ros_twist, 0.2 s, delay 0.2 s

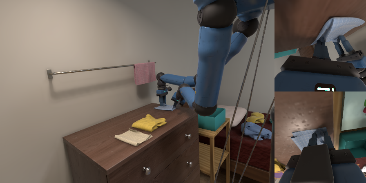R 631 -202 211, -1 0 -100, 0 -100 0, 28. L 513 -197 216, 60 -43 -67, 80 33 50, 2. Base. Camera -109 801 558, 71 -69 -18, -71 -70 -10

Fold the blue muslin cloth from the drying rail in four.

right_twist: {linear: {x: -0.002, y: -0.026, z: -0.001}, angular: {x: 0.00, y: 0.00, z: 0.00}}
right_gripper: {position: 0.028}
left_twist: {linear: {x: 0.000, y: 0.000, z: 0.000}, angular: {x: 0.00, y: 0.00, z: 0.00}}
left_gripper: {position: 0.000}
cmd_vel: {linear: {x: 0.000, y: 0.000}, angular: {z: 0.00}}
